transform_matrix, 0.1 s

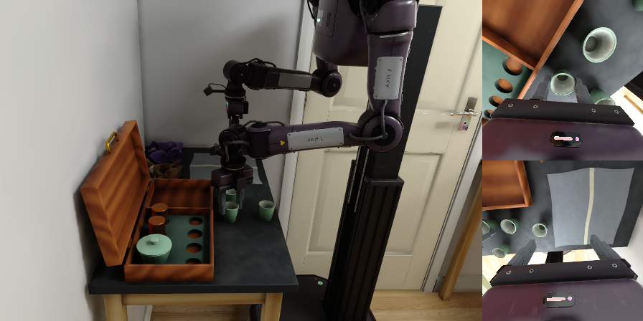R 357 -115 167, 0 0 -100, 0 -100 0, 110. L 375 146 44, 0 0 -100, -87 -50 0, 47. Base. Camera 454 1040 600, -10 -90 -41, -99 8 6
right matrix: 1.000 0.000 -0.002 0.357 0.000 -1.000 0.000 -0.115 -0.002 0.000 -1.000 0.167; gripper: 0.110
left matrix: 0.502 -0.865 0.002 0.375 -0.865 -0.502 0.001 0.146 0.001 -0.003 -1.000 0.044; gripper: 0.047
base: 0.000 0.000 0.000

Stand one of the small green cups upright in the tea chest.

left matrix: 0.502 -0.865 0.005 0.375 -0.865 -0.502 0.001 0.145 0.002 -0.005 -1.000 0.046; gripper: 0.042
